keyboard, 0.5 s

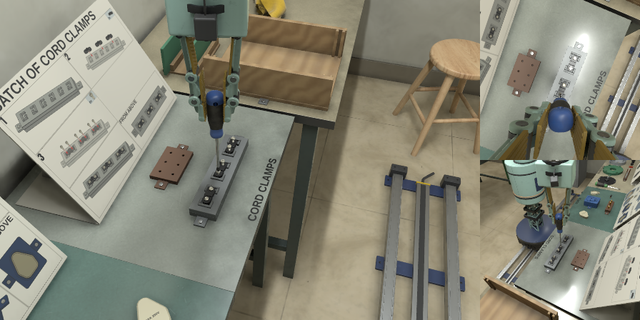R -45 514 640, 1 100 0, 100 0 -5, 32. Camera 726, 0 71 70, 100 0 0

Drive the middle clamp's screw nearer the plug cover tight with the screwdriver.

> a4 w1 e44 x32
